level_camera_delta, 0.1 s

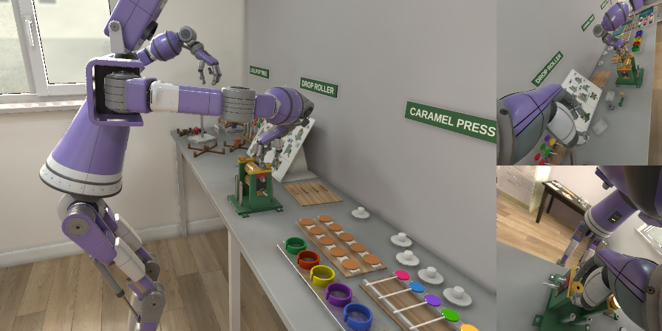R 73 414 1138, 0 100 1, -100 0 -9, 19, tips 15 31 124, 24 64 125, 6 64 124, -10 43 56. L -175 197 1608, 0 100 0, -94 0 34, 34, tips 15 -22 124, 24 -71 125, 6 -71 125, -10 -40 66. Base. Camera 592, 0 35 94, 100 -1 0

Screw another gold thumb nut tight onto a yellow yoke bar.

R500500501500516499485t501515496i499492498m500493498r500500500 L500500500t500500500i500500500m500499500r500500499 B500500500
